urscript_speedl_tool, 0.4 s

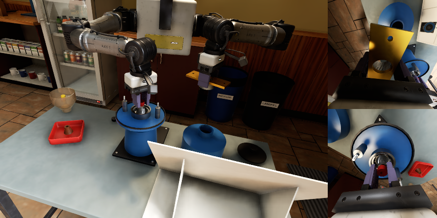R -58 337 567, 0 100 0, -82 0 -58, 24. L 179 277 639, 0 100 0, -61 0 -79, 58. Camera 552, 3 54 84, 100 -6 0

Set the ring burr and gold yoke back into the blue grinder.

speedl(in_tool([0.002, 0.000, 0.000, 0.00, 0.00, 0.14]), a=5) # right
rq_move(217) # right
speedl(in_tool([0.000, 0.000, 0.000, 0.00, 0.00, 0.00]), a=5) # left
rq_move(128) # left
